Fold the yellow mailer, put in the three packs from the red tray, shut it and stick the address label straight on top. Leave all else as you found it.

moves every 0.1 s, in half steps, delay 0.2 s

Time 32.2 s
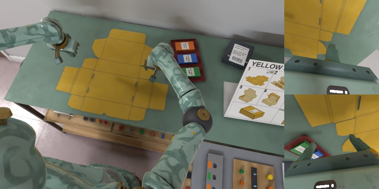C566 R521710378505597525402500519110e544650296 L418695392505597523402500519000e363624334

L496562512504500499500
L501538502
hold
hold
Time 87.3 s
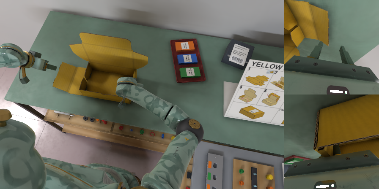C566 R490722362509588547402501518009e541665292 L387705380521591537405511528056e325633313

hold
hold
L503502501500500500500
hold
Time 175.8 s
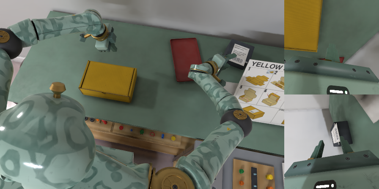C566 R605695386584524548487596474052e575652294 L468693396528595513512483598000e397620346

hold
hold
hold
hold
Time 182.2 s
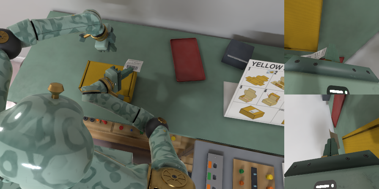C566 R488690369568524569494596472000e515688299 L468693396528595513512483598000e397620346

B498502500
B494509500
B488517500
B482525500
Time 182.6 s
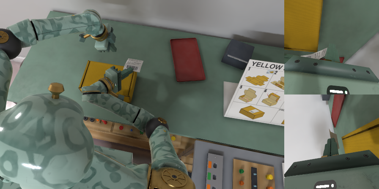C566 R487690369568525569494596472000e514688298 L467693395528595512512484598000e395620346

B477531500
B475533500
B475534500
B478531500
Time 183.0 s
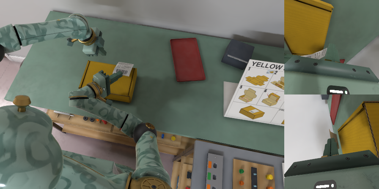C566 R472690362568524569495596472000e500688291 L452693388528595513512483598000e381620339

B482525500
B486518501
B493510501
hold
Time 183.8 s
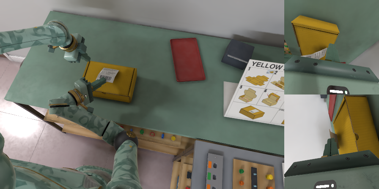C566 R459690356568524569494596472000e486688285 L439693382528595513512484598000e368620333

hold
hold
hold
R499520496 L536504494
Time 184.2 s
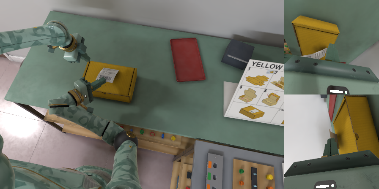C566 R459690356568524569495596472000e486688285 L438693382528595513512483598000e368620333

R499540496500502500500e493512486 L573510490
R501542497 L589512488500502500500
R499534496 L585512490
R499530496 L576518488
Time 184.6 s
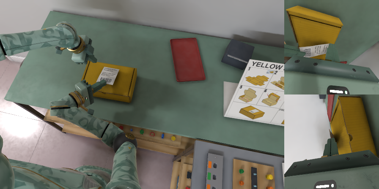C566 R459695355569524569494596472000e485689284 L448694381528595512512484598000e375622333

R499522498500502500500 L566526490
R499512498 L542538494
L516544499e525526493
L503536501
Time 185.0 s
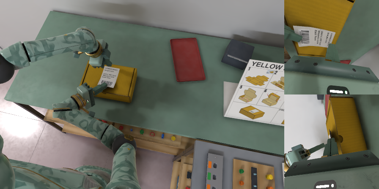C566 R458701355569524568494596472000e484690282 L465701379528595512513484598000e393631330

L500526500
L499514498
hold
hold
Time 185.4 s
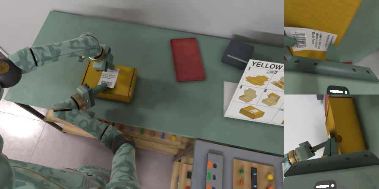C566 R458701355569524568494596472000e484690283 L465706379529595513513483598000e395633329

R499498498500500500512
R498498494500498500500
R497494484501492502500
R493492475501484504500
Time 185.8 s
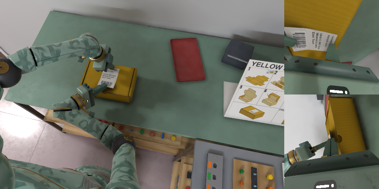C566 R458701355569524568494596472000e485690282 L465706379529595513513483598000e394633329

R491490467502480506500
R491494463500478506500
R493498460501474508500
R491508455501468510500e568498487
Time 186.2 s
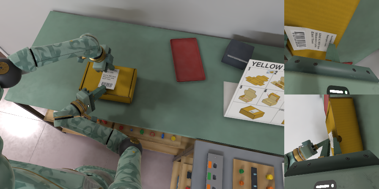C566 R457700348558526577495596472012e493693279 L465706378529595512513484598000e395633329

R494534470502464512500
R499558496502464512500
R504552518502464512500
R507530527501466510500 L498510501
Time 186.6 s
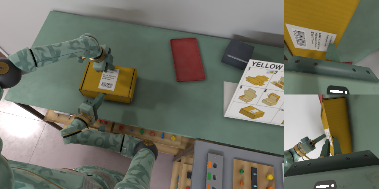C566 R456707342534528590495596472012e509689279 L465706378529595512513484598000e395633329

R507514519500478506500 L495510485
Re515480512 L493512460
L489514444
L489514436
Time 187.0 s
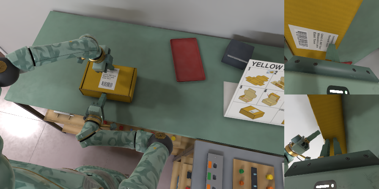C566 R456711345517528595495596472013e518682283 L464706376529595514512482598000e391631330

L489516432
L488516430e486472503
L488516428
L489516432
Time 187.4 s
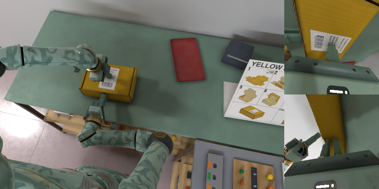C566 R456711345517529594495596472012e518682283 L462706366529594515512481597000e386625331

L493516454
L496516476
L497514486
hold
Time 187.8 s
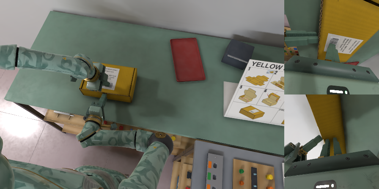C566 R457711345517529594495596472012e518682283 L461706356529594515513481597000e384619331

R503500508498500501540 L498510488495500504540
R503500508498500501540 L499492490497500503540
R505488509503502501540 L496470489496502501540
R511452494506502500521 L483448487494502502534
R523442469 L468424505e458454495
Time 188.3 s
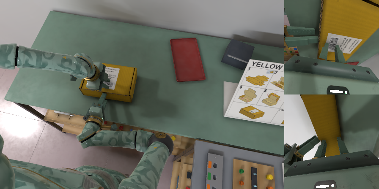C566 R457713344517531594495595470060e518682283 L461703357528595514513481597045e383617331

R557434482 L435436508e435452495
R571440497 L414450519e414466496
R575442504 L403464525e408482496
R572444505 L407468524500500500500
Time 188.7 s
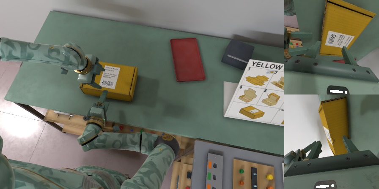C566 R464700340517529594495596472070e529678279 L451690358528595513513483598070e370608330

R561452500 L420472519
R551462501 L436478516
R528478503 L463488509
R509492501 L486496503
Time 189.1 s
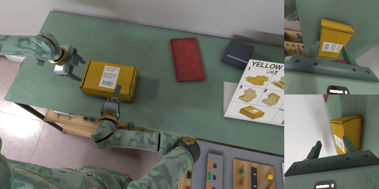C566 R479689341517529594495596471070e542667275 L432684363528595513513483598070e353606328

R502498499
hold
hold
hold
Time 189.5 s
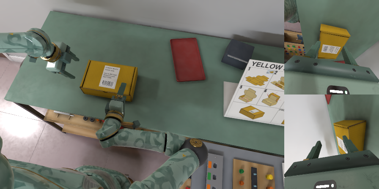C566 R481687341517529594495596471070e543666274 L429683364528595513513483598070e352606328

hold
R500502500
hold
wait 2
R499498498
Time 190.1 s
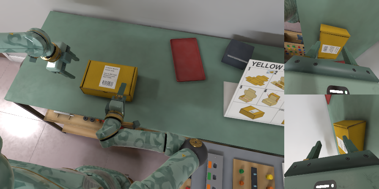C566 R481688341517529594495596471070e543666275 L429683364528595513513483598070e352606328

hold
hold
hold
hold
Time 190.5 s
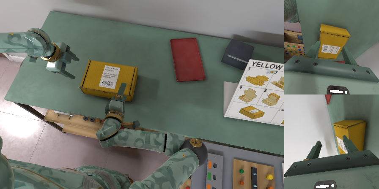C566 R481688341517529594495596471070e543666275 L429683364528595513513483598070e352606328

hold
hold
hold
hold
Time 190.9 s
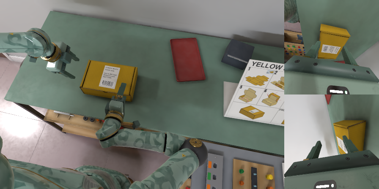C566 R481688341517529594495596471070e543666275 L429683364528595513513483598070e352606328

done
